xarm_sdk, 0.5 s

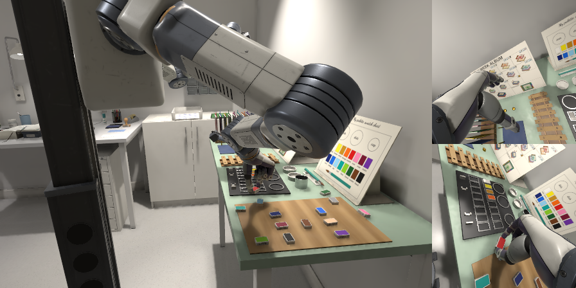R 383 -88 49, -1 0 -100, 88 48 -1, 14, tips 15 27 124, 15 67 125, 7 44 64, -10 41 56, -22 41 51. L 569 258 348, 0 0 -100, -100 0 0, 96, tips 15 12 123, 21 -106 124, 4 -106 125, -13 -107 122, -28 -104 102. Base. Camera 36 -726 398, 32 91 -28, 94 -34 -3
right.set_servo_cartesian([383.1, -87.8, 48.8, -179.5, -0.1, 118.9])
right.set_gripper_position(124)
right.move_thumb(15.3, 26.8, 124.4)
right.move_index(14.7, 67.3, 125.4)
right.move_middle(6.6, 44.2, 63.6)
right.move_ring(-9.7, 41.5, 56.3)
right.move_little(-21.9, 41.2, 51.1)
left.set_servo_cartesian([569.3, 257.7, 348.3, 180.0, 0.0, -90.0])
left.set_gripper_position(850)
left.move_thumb(15.0, 12.0, 123.1)
left.move_index(21.1, -105.6, 124.2)
left.move_middle(4.0, -106.2, 125.3)
left.move_ring(-12.6, -106.9, 121.5)
left.move_little(-28.2, -104.4, 102.2)
base.move(0.0, 0.0, 0.0)

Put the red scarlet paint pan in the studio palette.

right.set_servo_cartesian([416.2, -32.5, 48.5, -179.8, 0.0, 97.5])
right.set_gripper_position(0)
right.move_thumb(16.0, 34.8, 122.8)
right.move_index(16.5, 60.3, 123.9)
right.move_middle(6.6, 44.2, 63.5)
right.move_ring(-9.8, 42.0, 55.9)
right.move_little(-21.6, 41.6, 50.7)
left.set_servo_cartesian([569.2, 257.8, 348.3, 180.0, 0.0, -90.0])
base.move(-0.1, 0.1, 0.0)
